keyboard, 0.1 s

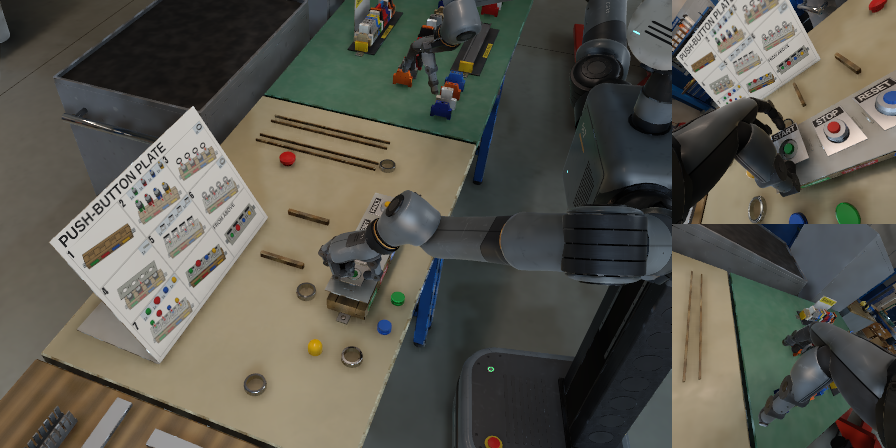R 213 838 1362, 0 100 0, -45 0 89, 96, tips 17 -13 122, 29 106 123, 6 107 125, -18 107 121. L 25 913 780, 0 100 0, 97 0 -24, 33, tips 17 -13 110, 27 -80 111, 6 -45 64, -14 -43 57. Base. Camera 991, 0 71 71, 100 0 0

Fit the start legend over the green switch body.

L> f2 x15
